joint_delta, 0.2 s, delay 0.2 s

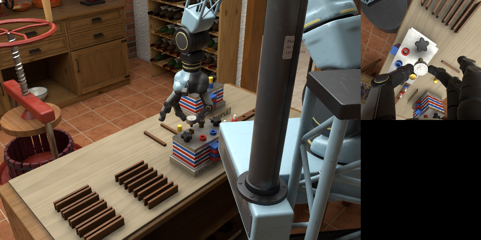R joints -24 34 5 123 -7 23 -32, 531 252 192, 0 0 -100, 39 92 0, 32, tips 0 -29 176, 30 97 175, 0 26 178, -30 97 175. Torso joints 685. Base. Camera -529 393 810, 86 -8 -51, -10 -99 -1

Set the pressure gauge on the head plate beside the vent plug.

R490507491506492478506485t500505499i500501500m500493498r500500500 B500500500
